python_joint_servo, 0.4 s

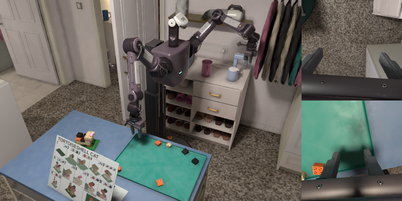R joints 12 144 -85 128 -15 17 3, 91 -526 935, 1 0 -100, -100 5 -1, 46. L joints -29 147 32 89 -78 47 126, 488 322 1169, 0 0 -100, 0 100 0, 110. Torso joints 738. Base. Camera 883 -1458 2036, -48 67 -57, 82 57 -3
right.servo_j([0.203, 2.510, -1.476, 2.227, -0.270, 0.303, 0.046])
right.gripper.move(0.046)
left.servo_j([-0.513, 2.570, 0.562, 1.560, -1.356, 0.824, 2.193])
left.gripper.move(0.110)
torso.move(0.738)
base.move(0.000, 0.000, 0.000)

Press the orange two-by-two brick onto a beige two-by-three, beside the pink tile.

right.servo_j([0.182, 2.399, -1.171, 2.308, -0.450, 0.185, 0.417])
left.servo_j([-0.511, 2.570, 0.562, 1.560, -1.357, 0.824, 2.193])
